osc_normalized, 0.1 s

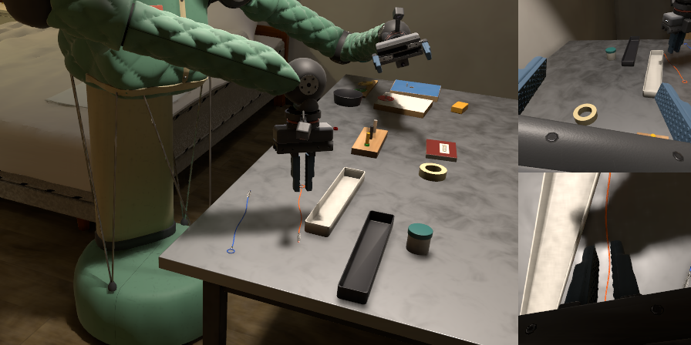R 841 -22 63, 14 -2 -99, -38 -92 -3, 14. L 657 405 222, 80 -60 -7, -59 -73 -34, 110. Camera 1726 -720 618, -75 50 -43, 54 84 4

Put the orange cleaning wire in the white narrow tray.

[-0.003, -0.002, -0.066, 0.017, 0.061, -0.054, 0.75, 0.000, 0.000, 0.000, 0.000, 0.000, 0.000, -1.00]
